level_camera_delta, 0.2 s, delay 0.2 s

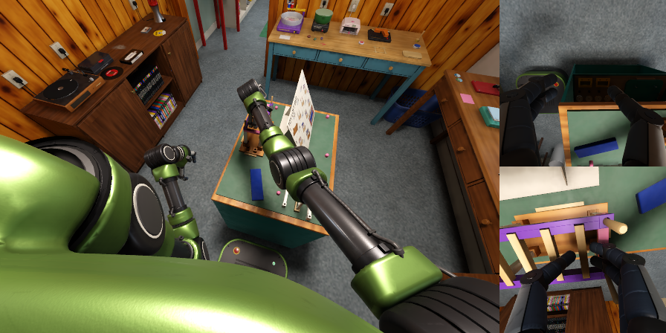R 27 654 619, 2 100 -2, -33 -1 -94, 20, tips 0 -19 146, 12 18 147, -12 18 147. L -284 719 392, -4 100 4, 37 -2 93, 75, tips 0 47 146, 12 -45 147, -12 -46 147. Base. Camera 835, 0 87 49, 100 0 0

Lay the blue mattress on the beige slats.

R499488500500500500501t500500500i500500500m500500500 L508501499500504500501t500500500i500500500m500500500 B500500500
